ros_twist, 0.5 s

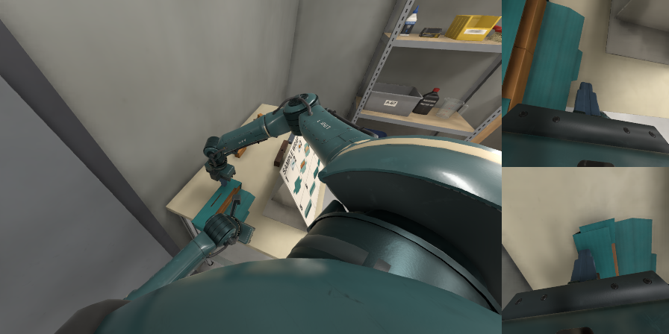R 518 -282 52, 5 -10 -99, -94 -35 -1, 0. L 316 -223 33, 18 -48 -86, -93 -36 1, 0. Base. Head -42 44. Camera 90 -54 604, 54 -48 -69, -67 -74 0

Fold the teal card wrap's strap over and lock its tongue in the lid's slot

right_twist: {linear: {x: 0.000, y: 0.000, z: 0.000}, angular: {x: 0.00, y: 0.00, z: 0.00}}
right_gripper: {position: 0.000}
left_twist: {linear: {x: -0.002, y: -0.004, z: -0.029}, angular: {x: -0.11, y: -0.06, z: 0.00}}
left_gripper: {position: 0.001}
cmd_vel: {linear: {x: 0.000, y: 0.000}, angular: {z: 0.000}}
head: {pan: 0.00, tilt: 0.00}
